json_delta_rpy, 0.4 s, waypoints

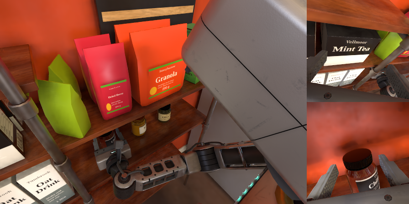R 523 132 96, 99 -12 -7, -12 -99 0, 76. L 358 427 378, 79 -43 -44, -40 -90 17, 110. Camera 122 203 566, 63 -46 -63, -57 -82 2

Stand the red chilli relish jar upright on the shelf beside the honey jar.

{"right": {"position": {"x": -86.0, "y": 6.7, "z": 3.2}, "rotation": {"roll": 0.0, "pitch": 0.0, "yaw": -0.1}}}
